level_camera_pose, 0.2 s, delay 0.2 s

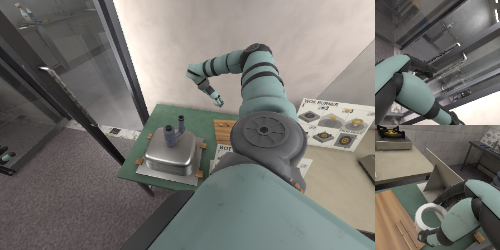R 174 440 551, 48 84 24, 44 0 -90, 45, tips 12 11 104, 18 68 105, 4 69 105. L -450 281 149, 32 -10 94, 90 -27 -33, 81, tips 13 10 103, 18 -89 104, 3 -89 105. Base. Head -46 49. Camera 784, 1 76 65, 100 -1 0
R544610388548584524544500410045t500500500i500500500m500500500 L387570287532490594590473467081t500500500i500500500m500500500 B500500500 E500500

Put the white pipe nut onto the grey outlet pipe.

R523598382553585504508500400029t502519496i500486498m500494499
